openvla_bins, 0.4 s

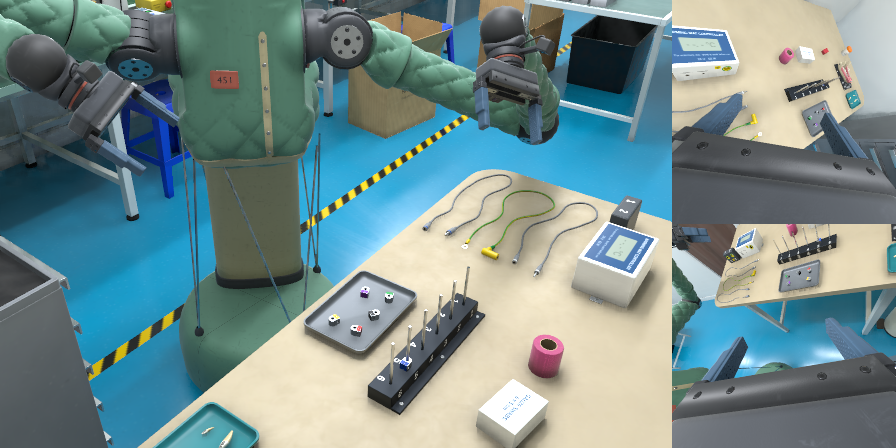R -296 -133 1071, 78 55 29, -29 74 -60, 110. L 313 -169 1176, -2 95 -31, -89 -16 -43, 110. Camera 751, 0 -84 -55

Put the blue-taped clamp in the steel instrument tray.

128 128 128 128 128 128 255 106 150 112 132 122 135 255
